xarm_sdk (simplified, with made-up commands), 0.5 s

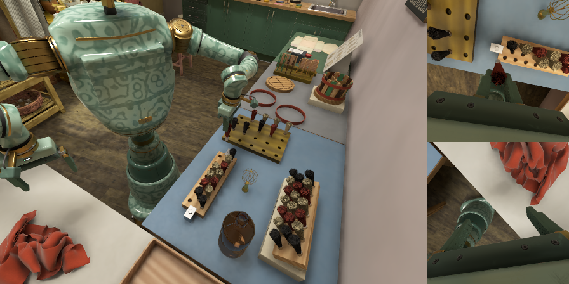R 313 -341 207, 1 0 -100, 0 -100 0, 110. L 395 256 195, 0 1 -100, 44 -90 -1, 24. Base. Camera 827 -158 710, -54 44 -72, 57 82 6
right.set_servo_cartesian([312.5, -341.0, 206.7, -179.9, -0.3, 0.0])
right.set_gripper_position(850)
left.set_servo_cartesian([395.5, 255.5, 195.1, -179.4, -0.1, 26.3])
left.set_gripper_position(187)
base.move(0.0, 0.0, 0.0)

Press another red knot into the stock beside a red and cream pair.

right.set_servo_cartesian([312.3, -341.1, 206.7, -179.8, -0.3, 0.0])
left.set_servo_cartesian([450.1, 185.4, 144.1, -179.9, -0.3, 26.3])
left.set_gripper_position(4)
